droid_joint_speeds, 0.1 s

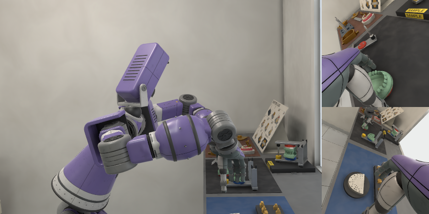R joints 136 80 -91 90 123 -82 -57, 468 -369 182, 0 0 -100, 36 93 0, 85, tips 15 -3 125, 21 97 125, 4 97 125, -13 97 121. L joints -45 135 60 115 69 -99 149, 481 258 25, 0 0 -100, -20 -98 0, 87, tips 15 4 125, 21 -97 125, 4 -97 125, -12 -99 122. Torso joints 336. Base. Camera 401 -1424 558, -12 99 -12, 99 11 -6

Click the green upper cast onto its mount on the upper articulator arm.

[0.00, 0.00, 0.00, 0.00, 0.00, 0.00, 0.00, 0.11, 0.000, 0.000, 0.000, 0.000, 0.000, 0.000, 0.000, 0.000, 0.000, 0.000, 0.000, 0.000, 0.00, 0.00, 0.00, 0.00, 0.00, 0.00, 0.00, 0.12, -0.001, -0.013, -0.009, 0.000, 0.041, -0.007, 0.000, 0.032, 0.000, 0.000, 0.028, 0.000, 0.000, 0.000, 0.000, 0.00]
